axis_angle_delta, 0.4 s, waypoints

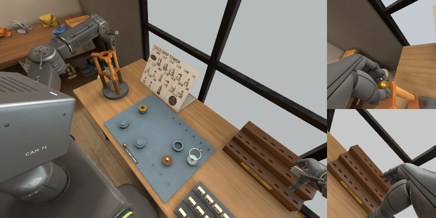R 519 -442 335, 0 0 -100, 100 0 0, 81, tips 13 -10 103, 18 89 104, 3 90 105, -11 90 102, -24 88 86. L 602 590 317, 0 1 -100, -73 -68 0, 12, tips 12 -27 104, 20 -50 105, 5 -52 105, -9 -36 47, -18 -35 43. Base. Camera 141 -205 820, 48 39 -78, 66 -75 3

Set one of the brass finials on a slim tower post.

right position: 0.0 0.0 0.0
left position: 0.0 0.0 -0.1; rotation: -0.59 0.81 0.00 0.5; gripper: 1.5; thumb: 0.0 0.2 0.0; index: 0.0 -0.2 0.0; middle: 0.0 -0.2 0.0; ring: 0.0 0.0 0.0; little: 0.1 0.1 0.1
base: 0.0 0.0 0.0
